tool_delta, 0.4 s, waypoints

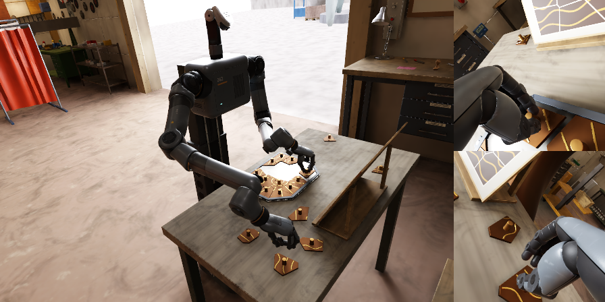R 113 735 692, 8 100 1, 99 -7 -15, 20, tips 16 29 123, 25 65 124, 6 65 124, -13 40 67. L 305 757 1158, 7 100 -1, -99 7 -15, 4, tips 17 -34 123, 24 -55 124, 6 -55 125, -14 -43 56. Base. Camera 802, -5 47 88, 99 10 0

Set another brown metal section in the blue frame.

R467503511500497514501t500499500i500500500m500500500r500500500 L500500499500500500496t502482494i499509496m500508496r500501500 B500500500
